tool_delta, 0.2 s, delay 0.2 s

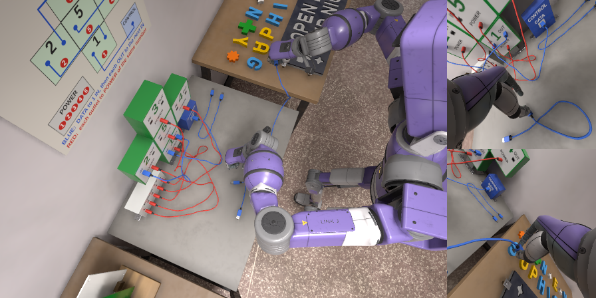R 199 848 681, 7 94 34, -98 0 21, 0, tips 13 37 124, 18 60 125, 6 45 62, -10 43 55. L 50 999 313, 12 97 -21, 97 -16 -19, 17, tips 15 -24 125, 15 -70 126, 7 -44 74, -10 -41 66. Base. Camera 1094, -1 93 36, 100 1 0

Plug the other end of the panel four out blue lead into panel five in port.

R521518493500500499499t509524491i502478490m500500500r500500500 L500500500500500500499t500499500i500500500m500500499r500500500 B489482496
